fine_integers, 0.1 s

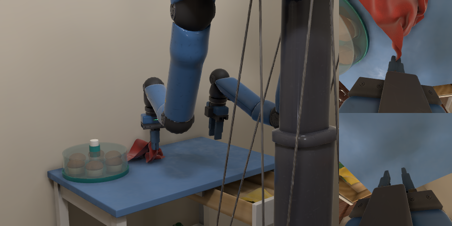R 479 -181 924, 13 0 -99, 97 -18 13, 34. L 548 52 905, 4 -1 -100, -35 -94 0, 2. Base. Camera -984 1012 1401, 81 -55 -20, -56 -83 -3
47867,-18131,92433,23464,19486,1522,3378,54812,5188,90499,30845,-5586,666,188,0,0,0

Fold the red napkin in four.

48479,-17671,92681,23250,19653,1568,3378,52042,6088,91343,30711,-5985,863,500,-2,3,1
